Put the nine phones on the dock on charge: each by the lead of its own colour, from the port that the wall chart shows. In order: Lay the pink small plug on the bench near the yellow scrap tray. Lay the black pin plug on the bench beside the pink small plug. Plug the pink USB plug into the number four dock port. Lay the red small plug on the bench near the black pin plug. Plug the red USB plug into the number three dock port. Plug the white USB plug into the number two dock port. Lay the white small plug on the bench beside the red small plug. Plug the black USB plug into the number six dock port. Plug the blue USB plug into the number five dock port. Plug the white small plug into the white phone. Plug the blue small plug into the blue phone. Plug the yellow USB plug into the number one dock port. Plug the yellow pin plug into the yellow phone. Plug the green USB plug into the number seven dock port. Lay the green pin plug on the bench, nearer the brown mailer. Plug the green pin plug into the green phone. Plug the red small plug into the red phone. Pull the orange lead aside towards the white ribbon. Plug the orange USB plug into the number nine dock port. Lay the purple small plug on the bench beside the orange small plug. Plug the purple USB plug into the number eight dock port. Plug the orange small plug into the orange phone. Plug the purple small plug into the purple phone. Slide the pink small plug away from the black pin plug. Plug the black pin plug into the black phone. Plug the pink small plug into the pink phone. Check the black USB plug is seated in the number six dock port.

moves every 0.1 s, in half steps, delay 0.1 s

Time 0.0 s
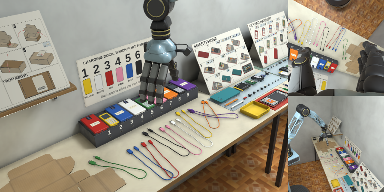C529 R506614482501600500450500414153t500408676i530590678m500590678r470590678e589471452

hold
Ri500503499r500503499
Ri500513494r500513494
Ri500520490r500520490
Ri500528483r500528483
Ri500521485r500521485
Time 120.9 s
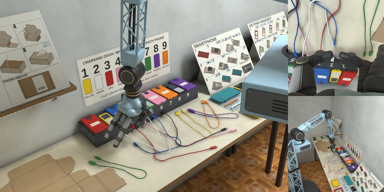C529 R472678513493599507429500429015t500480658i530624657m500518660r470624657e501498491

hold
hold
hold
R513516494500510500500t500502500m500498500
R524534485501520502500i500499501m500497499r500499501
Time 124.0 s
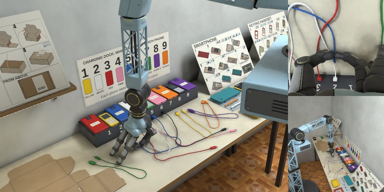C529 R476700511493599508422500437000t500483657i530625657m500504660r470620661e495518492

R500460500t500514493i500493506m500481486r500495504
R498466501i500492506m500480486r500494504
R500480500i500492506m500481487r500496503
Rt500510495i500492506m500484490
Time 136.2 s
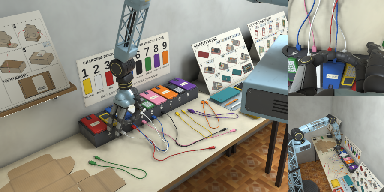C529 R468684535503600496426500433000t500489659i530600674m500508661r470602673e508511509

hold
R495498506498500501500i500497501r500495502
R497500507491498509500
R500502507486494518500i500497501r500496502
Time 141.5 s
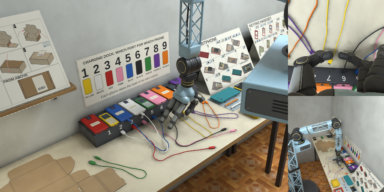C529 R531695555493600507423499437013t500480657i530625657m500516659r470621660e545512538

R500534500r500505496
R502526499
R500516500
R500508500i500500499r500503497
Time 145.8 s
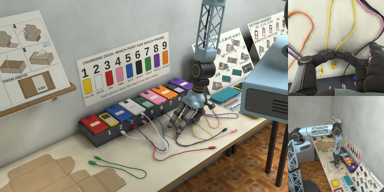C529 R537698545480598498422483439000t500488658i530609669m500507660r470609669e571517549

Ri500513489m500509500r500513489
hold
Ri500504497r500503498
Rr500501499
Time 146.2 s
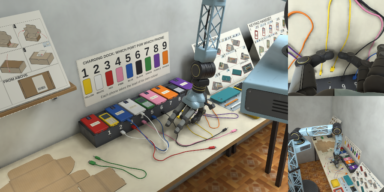C529 R537698545480598498422483439011t500482658i530623658m500516660r470623658e571517549

Rr500501500
R500498500
hold
R500494500
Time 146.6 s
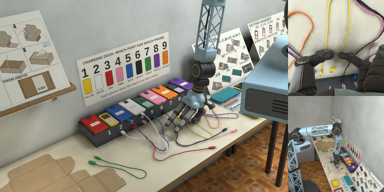C529 R537698545480598498422483439012t500482658i530625657m500517660r470626656e571516549

R500486500
R500458500
R500428500
R497406502
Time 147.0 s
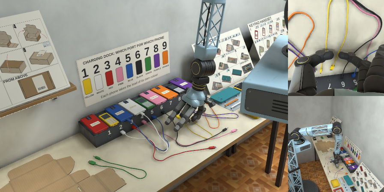C529 R537691546480598498422483439012t500482658i530625657m500517660r470625657e572508546

R491402509500502497500
R478436528504506492500
R464476545508510487500
R459502549508510487500
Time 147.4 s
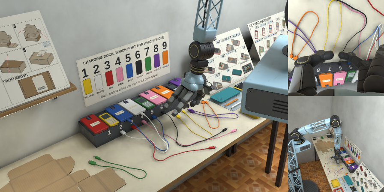C529 R535675550484599501420487441012t500481658i530625657m500517660r470625657e564494538

R467518536506506491500
R483528522504502495500
R493524510
R496512505
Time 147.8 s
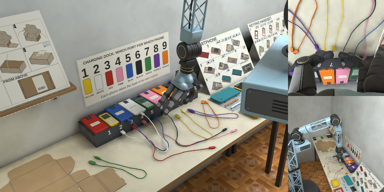C529 R529678557489599505417494444012t500481658i530625657m500517660r470624657e554497536

R498504501
hold
hold
R494534512502496499500t500499500
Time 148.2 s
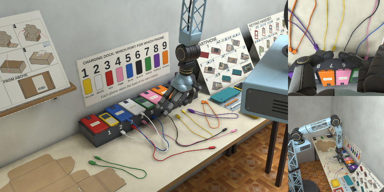C529 R529680557490599505417494444012t500481658i530625657m500517660r470624657e553499537

R489566523502494499500t500496500m500503500
R489586520
R496584508
R500560497t500499500
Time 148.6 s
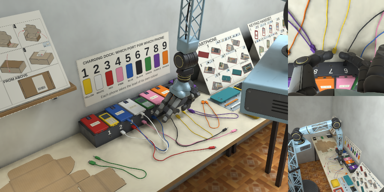C529 R527692561490599505419495442017t500479658i530625657m500519660r470624657e551510540

R500532497503498500500
R500516500
R500510500
R500504500
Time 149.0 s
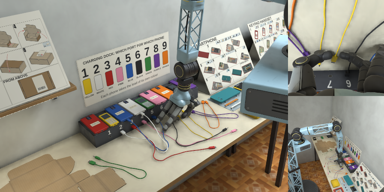C529 R527701561490599506419495441019t500478657i530625657m500520660r470624657e549519541

hold
hold
Rt500503501m500497500
Rt500504501m500495500
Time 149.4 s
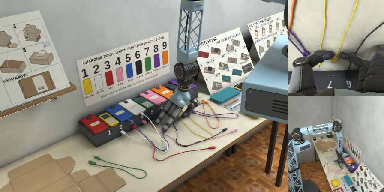C529 R527701561490599506419496441018t500479657i530625657m500520660r470624657e548519541

Rt500504501
Rt500503501m500495500
Rt500503501m500495500
Rt500503501m500495500
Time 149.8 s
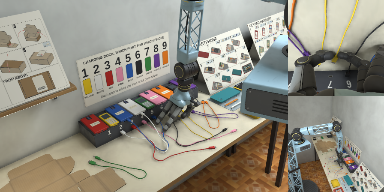C529 R527701561490599506419496441007t500483657i530625657m500513660r470624657e548519541

Rt500503500m500495500
Rt500503500m500495500
Rt500503500m500495500
Rt500504501m500495500
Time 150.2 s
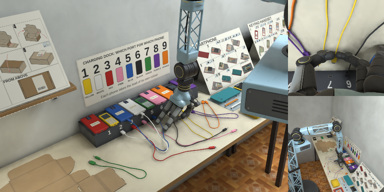C529 R527701561490599506419496441000t500486657i530625657m500508660r470624657e548519541

Rm500495500
Rt500501499m500496498
Rt500507496i500496503m500488492r500497503
Rt500512493i500493506m500480487r500493506
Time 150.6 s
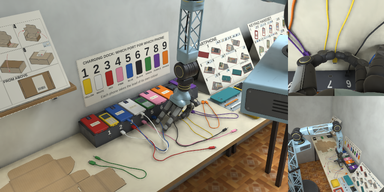C529 R527701561490599506419496441000t500487658i530625657m500506660r470624657e548519541

R500498500t500513492i500492506m500479485r500490508
R500488500t500512493i500492506m500480487
R500474500t500510494i500492506m500483489r500492506
R502460499t500507496i500492505m500488492r500492506
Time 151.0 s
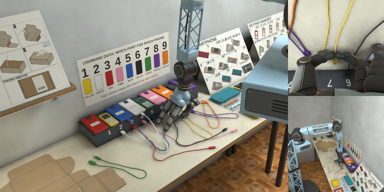C529 R527699561490599506419495441000t500487658i530614666m500506660r470614665e549517541

R502462499t500505497i500492505m500492495r500492505
R500474500t500503499i500492505m500494497r500496503
R500488500i500496502r500501499
R500494500i500501500r500502498
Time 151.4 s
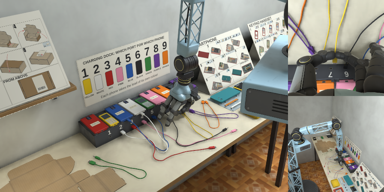C529 R527693561490599506419495441000t500487658i530606671m500506661r470608670e550511540

Rt500504498i500503498m500493496r500504497
Rt500505497i500501499m500492495r500499500
Ri500498501r500496502
Rt500506497i500496502m500491495r500495503
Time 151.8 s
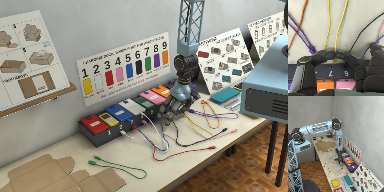C529 R527692561490599506419495441000t500487658i530606670m500506661r470609669e550511540

Ri500495503m500490494r500493504
R498484497t500507496i500494503m500489493r500493504
R496458491i500494503r500493504
R494424482i500495503r500494503
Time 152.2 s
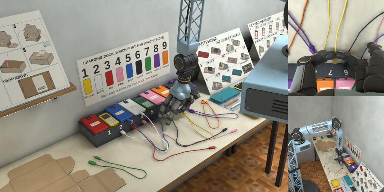C529 R527688560490599506419495441000t500487658i530600674m500506661r470601674e550507538

R493394476i500496502r500495502
R488378469m500488492
R481374462499500498500t500509495i500498501m500486491e501384436
R468380454m500485490e486390422
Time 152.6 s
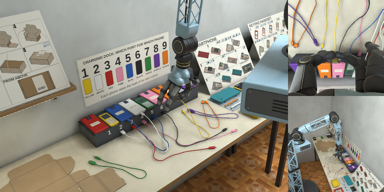C529 R524663553490599507419496441000t500487658i530596676m500506661r470595676e551483527

R451390444t500510494i500501500m500484490r500501500
R431410434498500497500i500502499m500484489r500503499
R416434427i500503498m500483489r500503498
R406458422t500508495i500505497m500487492r500504498
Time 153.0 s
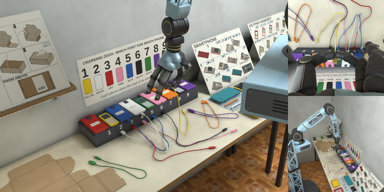C529 R511644540491599506419496442000t500487658i530597675m500506661r470598675e542466508

R398478418499498496500t500506496i500507496m500490494r500507497e429486425
R393498419t500504498i500509495m500494496r500510495e428504436
R391514423i500510494r500510494
R395534428499500498500i500509495r500508495
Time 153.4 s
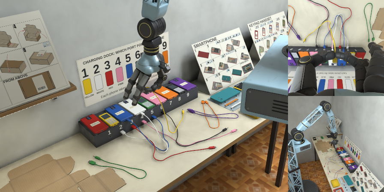C529 R491642525493600506419498441000t500487658i530605671m500506661r470606671e530464497

R399558437m500493496r500506496
R409582452500498497500t500505497i500503498m500492495r500503498
R424602466m500491495r500501499
R437614476t500506497r500499500
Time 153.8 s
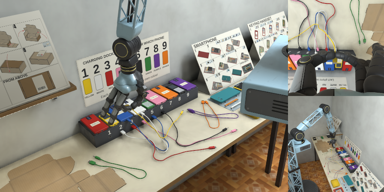C529 R470656512496600506420500441000t500487658i530612666m500506661r470613666e511477486

R446620487t500506496i500499501m500490494r500499501
R450618496t500507496i500498501m500489493r500498501
R453612504501500502500i500497502m500488493
R459594512m500488492r500497502
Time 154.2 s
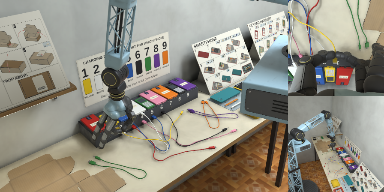C529 R458682510496600505420500441000t500487658i530611667m500506661r470611667e496501485

R471564518t500508495i500498502m500487492
R482536520i500497502m500486491r500497502
R492516513t500509495i500497502
R497508507t500509494i500497502m500485490r500496502
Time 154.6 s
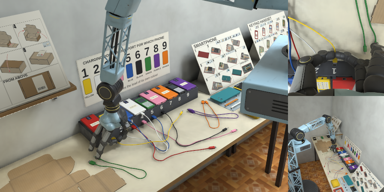C529 R452694513496600506419500441000t500487658i530608670m500506661r470608669e492518487

R498504504t500510494i500496502m500484490r500496503
Rt500507495i500494503m500488492r500493504
Rt500505497m500492495r500493503
Rt500504498i500499500m500494496r500499500
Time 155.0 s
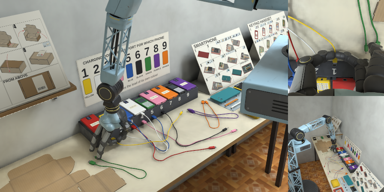C529 R451695514496600506420500441000t500487658i530603672m500506661r470602673e492519488

Ri500504498r500506497
R500500500i500506497m500493496r500508496
hold
Rt500505497i500501499m500492495r500501499
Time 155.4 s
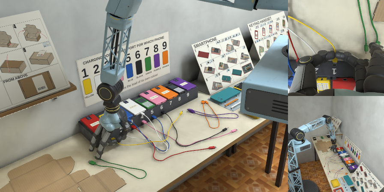C529 R451695514495600506419500441000t500487659i530606670m500506661r470606670e492519488

R500500503i500498501m500491495r500498501
R495502511501500502500t500506496i500496502m500490494r500496502
R493502515502500503500i500495503r500495503
R492504513t500507496i500494503m500489493r500494503
R493504510i500494503m500488493r500494503
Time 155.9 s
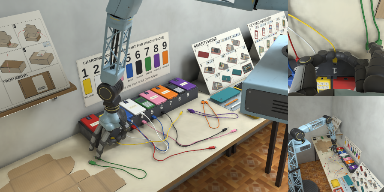C529 R450695516494600507420499441000t500487659i530603672m500506661r470603672e492520489

R491504511i500494503r500494503
R492502513t500508495m500487492
R492500513t500509495m500486491
Rt500509494i500497502m500485490r500501500
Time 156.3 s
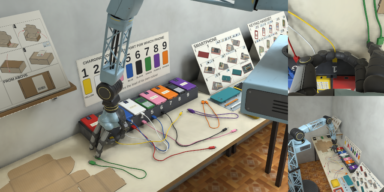C529 R449696518494600506420499440000t500487659i530600674m500506661r470597675e493521490

R494500509t500510494i500499501r500502499
Ri500500501m500484489r500503498
Ri500501499m500483489r500503498
Rt500511493m500482488
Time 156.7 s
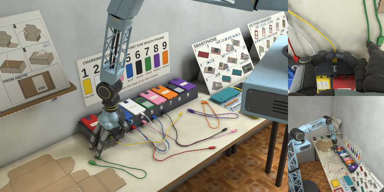C529 R449696518494600506420499440000t500487659i530600674m500506661r470598675e493521490

hold
Rt500512492m500481487
R493500510i500499501r500499501
R489500515503496500500t500513492i500498501m500480486
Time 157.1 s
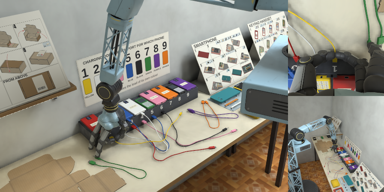C529 R449696518494600506420499441000t500487659i530601673m500506661r470600673e493521490

R488500518503494500500i500497502m500479485r500498501
hold
Rt500512492i500496502m500481487r500498501
Rt500510494i500497501m500485490r500501500
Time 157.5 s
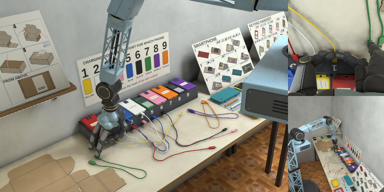C529 R448696519494600506421499438000t500487659i530602673m500506661r470598674e493522491

Rt500507496i500501500m500488493r500504498
Rt500505497i500504498m500492495r500507496
Rt500504497i500508496m500493496r500510494
R494500509i500505497m500494496r500509494
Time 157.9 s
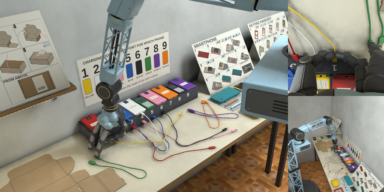C529 R448696519494600506421499438000t500487659i530604672m500506661r470602673e493522491

R500498503500500500500t500500498i500511493m500500497r500511493
R503498498t500496499i500513490m500507499r500514490
R505498497t500495499i500513490m500510499r500514490
R507496493t500495500i500505495m500510500
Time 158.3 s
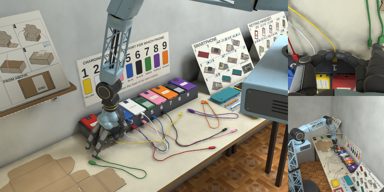C529 R448696519494600506421499439001t500485658i530618663m500509660r470618662e493521491

R509492489i500505496m500505500
R511474485i500504496
R517442478
R523416484
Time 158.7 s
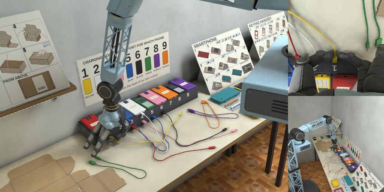C529 R450692516493600507421499439012t500482658i530623658m500516660r470624657e494514488

R527402500
R542418529497496500500
R571458555497494500500
R593490572497494500500
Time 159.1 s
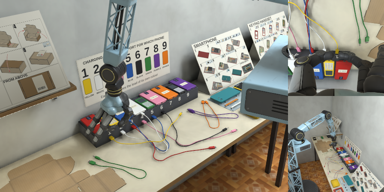C529 R456675516493600507422499437012t500481658i530624657m500516660r470625657e500499490

R599500574498492501500
R599500574498492501500
R598500573498494501500
R599502574498494501500
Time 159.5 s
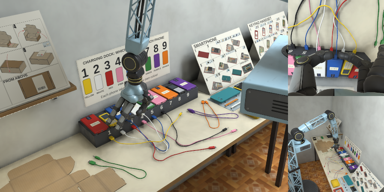C529 R477673532492600505426497433012t500481658i530624657m500516660r470625657e515495507

R599502574498492501500
R598500573498492501500
R599498574500492500500
R598500573501494502500
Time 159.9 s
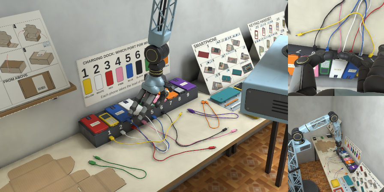C529 R499673548491599504430496429012t500481658i530624657m500516660r470625657e534495524

R598502573500494503500e603506559
R593516569498494501500
R582544560498494501500
R561562545
